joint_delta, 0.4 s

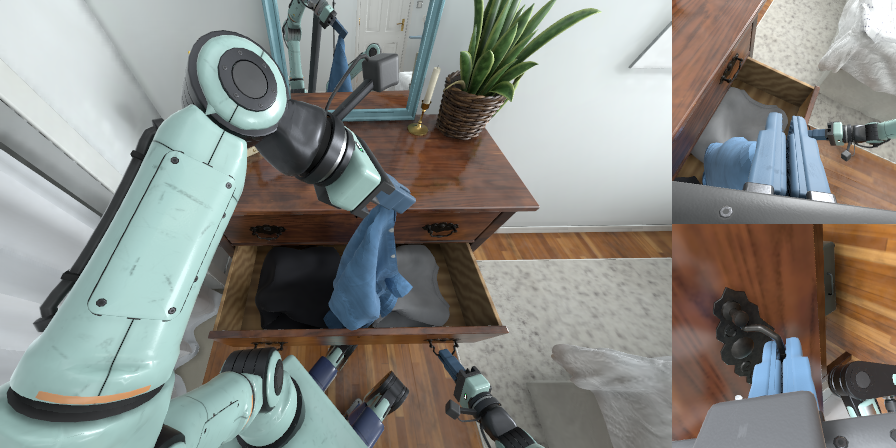R joints 6 25 -19 130 90 51 -76, 313 -137 552, 41 73 -55, -39 -41 -83, 6. L joints 45 -42 24 86 45 84 133, 258 131 1078, 61 -44 -66, -52 -85 9, 7. Torso joints 48. Head 44 55. Camera 48 51 1311, 41 40 -82, 70 -72 0

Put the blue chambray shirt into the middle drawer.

R502500496499497496507494 L481530501533488486425501
